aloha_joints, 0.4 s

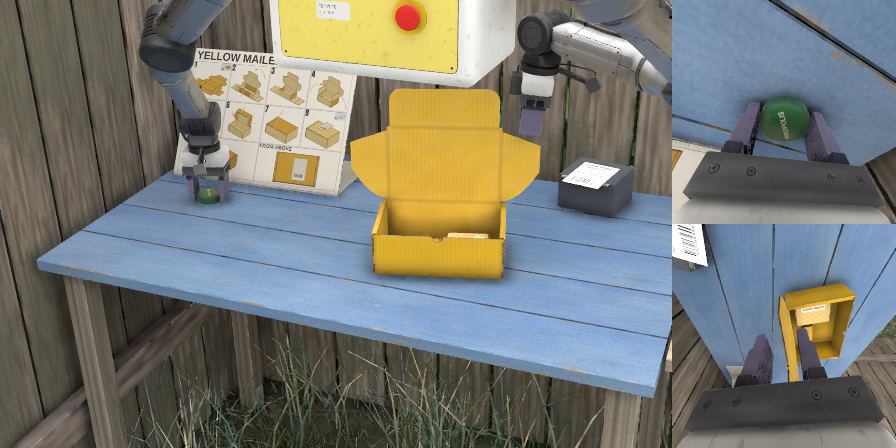R joints 45 28 -69 106 55 -92 -40, 430 -72 243, -3 10 -99, -95 -31 0, 32. L joints 27 54 -69 43 92 -43 -1, 364 626 16, 0 0 -100, -31 95 0, 56. Torso joints 575. Base. Camera -1207 -564 871, 79 44 -44, 47 -88 -5
[0.480, 0.949, -1.203, 0.745, 1.604, -0.759, -0.024, 0.59, 0.786, 0.484, -1.208, 1.843, 0.967, -1.604, -0.689, 0.34, 0.575, 0.000, 0.000, 0.000]

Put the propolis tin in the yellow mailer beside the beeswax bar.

[0.481, 1.007, -1.212, 0.845, 1.576, -0.767, 0.043, 0.54, 0.786, 0.481, -1.209, 1.842, 0.967, -1.604, -0.689, 0.34, 0.575, 0.000, 0.000, 0.000]
